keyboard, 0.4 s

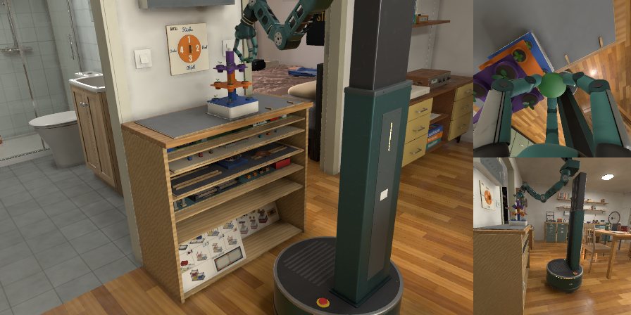R 45 226 1854, 8 100 4, 96 -7 -28, 40, tips 0 -28 152, 25 14 152, -24 14 152. Base. Camera 1307, -2 37 93, 100 4 0

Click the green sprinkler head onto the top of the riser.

> a56 r85 s28 i1 q8 j1 x15
